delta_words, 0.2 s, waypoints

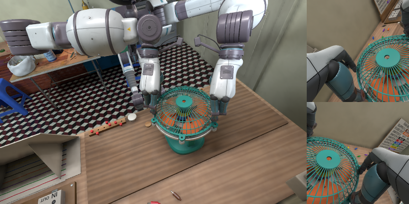R -46 430 392, 0 100 0, -24 0 -97, 38, tips 20 18 153, 21 98 155, 9 54 93. L 157 428 339, 1 100 0, 25 0 97, 38, tips 21 -18 153, 21 -98 155, 9 -54 92. Base. Camera 1454, -10 73 67, 99 13 0

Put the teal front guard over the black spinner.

R right 3 down 4 near 1 tipaway 1 cw 1 close 15t513509500i500496500m500500500 L left 6 down 6 cw 1 close 16t505494500i503509499m500500500 B500500500
